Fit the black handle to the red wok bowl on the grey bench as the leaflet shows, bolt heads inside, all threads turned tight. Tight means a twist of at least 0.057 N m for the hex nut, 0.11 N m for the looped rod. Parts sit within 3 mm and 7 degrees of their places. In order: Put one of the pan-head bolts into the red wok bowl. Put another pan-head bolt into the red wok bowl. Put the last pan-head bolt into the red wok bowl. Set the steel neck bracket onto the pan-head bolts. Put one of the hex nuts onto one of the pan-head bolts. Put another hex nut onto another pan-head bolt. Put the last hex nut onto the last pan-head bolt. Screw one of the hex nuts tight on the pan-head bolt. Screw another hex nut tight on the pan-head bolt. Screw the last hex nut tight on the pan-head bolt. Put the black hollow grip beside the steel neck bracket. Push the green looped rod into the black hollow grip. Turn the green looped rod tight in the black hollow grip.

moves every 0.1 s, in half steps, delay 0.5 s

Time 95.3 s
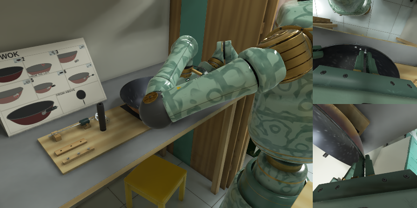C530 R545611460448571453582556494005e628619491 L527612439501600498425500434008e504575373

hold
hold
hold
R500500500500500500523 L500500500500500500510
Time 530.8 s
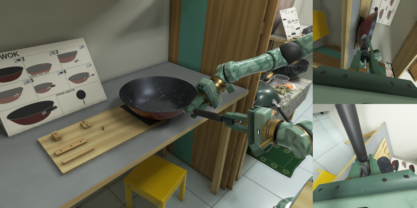C530 R534613427433552447449416483023e638573481 L560603405437523574484403517022e652598321

hold
L501498503
L501496503
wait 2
L499496502
hold
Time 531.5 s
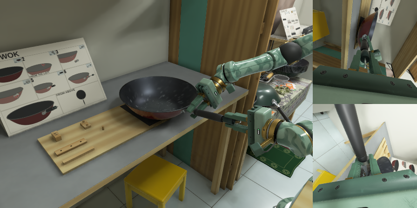C530 R534613427433552447449416483023e638573481 L560603405437524574484403517022e652598322

L497496501
hold
L498498499
hold
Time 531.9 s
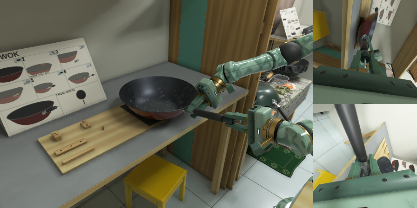C530 R534613427433552447449416483023e638573481 L560603405437524574484403518022e652598322

hold
hold
hold
L499496502498498499500
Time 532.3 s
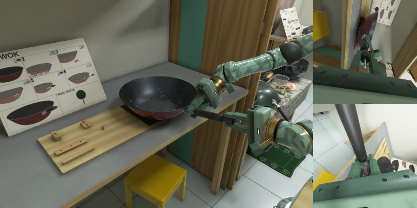C530 R534613427433552447449416483023e638573481 L560603405437524574484403518022e651598321

L499494502496498498500
L499492502496500498500
L499492502496500495500
L499492502496500495500
L501492503496500498500
L501494503498500499500
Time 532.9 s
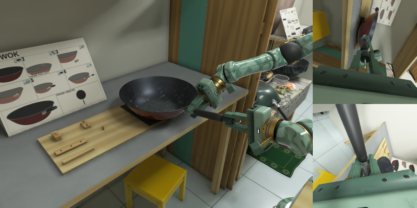C530 R534613427433552447449416483023e638573481 L560602405437525574483403519022e651598322

hold
L500498500500500500500
hold
hold
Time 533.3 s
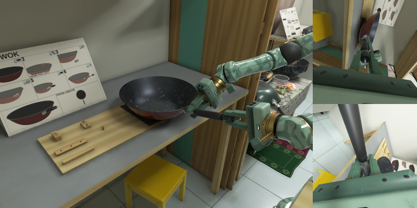C530 R534613427433552447449416483023e638573481 L559601405438530573480405522022e650598323

hold
L502500501
hold
hold
L499498502
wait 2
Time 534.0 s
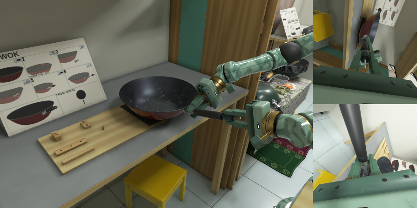C530 R534613427433552447449416483023e638573481 L559601406438531572479405523022e650598323

L499496502
hold
hold
hold
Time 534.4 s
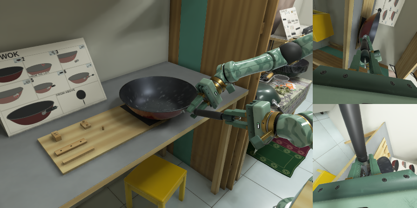C530 R534613427433552447449416483023e638573481 L559601406438531572479405523022e650598323

L499496502
hold
hold
L499496502
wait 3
L499496502
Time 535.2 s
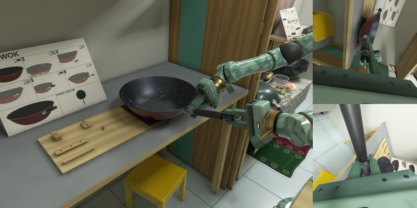C530 R534613427433552447449416483023e638573481 L559600406438531572479405523022e650598323

hold
L499494502
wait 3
L501496503
L501500503
hold
L499502502502500501500
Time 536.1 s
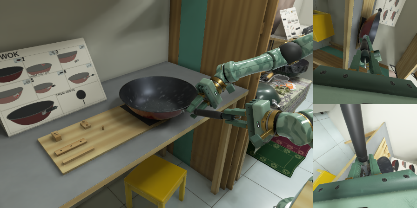C530 R534613427433552447449416483023e638573481 L559600406439532572479405524022e649598324

L499504502504500502500
L501504503
L499504502504500502500
L499506502503500504500
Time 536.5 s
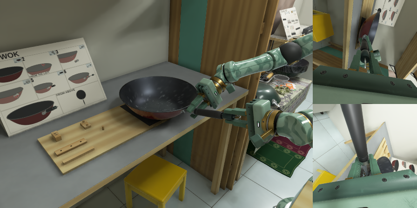C530 R534613427433552447449416483023e638573481 L559600406438531572479405523022e650598324

L500506500503500504500
L502506501504500502500
L501506503504500502500
L499504502
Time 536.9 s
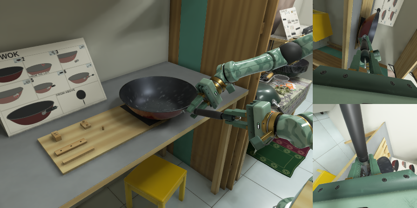C530 R534613427433552447449416483023e638573481 L559600406438529573480404521022e650598323

L499504502501500503500
hold
L499502502
hold
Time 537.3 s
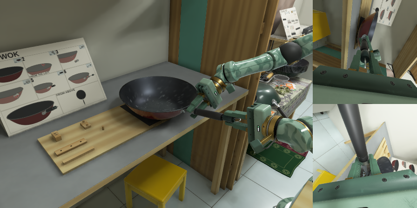C530 R534613427433552447449416483023e638573481 L559602405437525573483403518022e651598323

hold
hold
hold
L500500500499500497500
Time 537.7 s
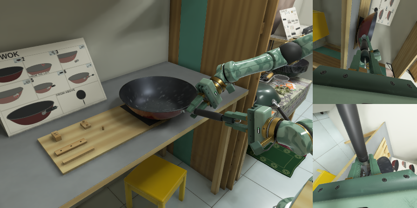C530 R534613427433552447449416483023e638573481 L560602405436524574484403518022e652598322

L500498500497500496500
L500496500495500497500
L499496502496500498500
L499496502497500496500
hold
L500498500498500499500
hold
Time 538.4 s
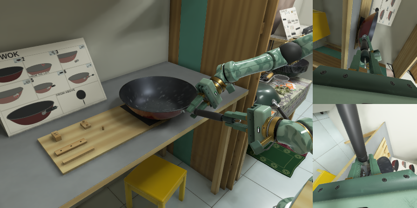C530 R534613427433552447449416483023e638573481 L560602405437525573483403518022e652598322

hold
L501498503
L501496503
hold
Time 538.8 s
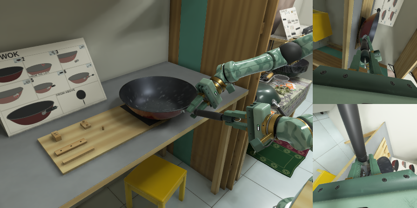C530 R534613427433552447449416483023e638573481 L559602406438528573481404521022e651598323

L499496502
hold
hold
hold
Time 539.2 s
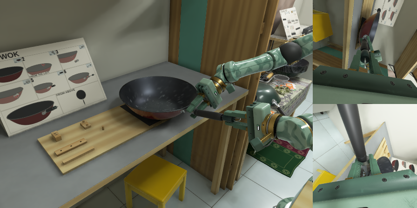C530 R534613427433552447449416483023e638573481 L559601406438529572480404522022e651598323

L499496502
hold
hold
L501496503
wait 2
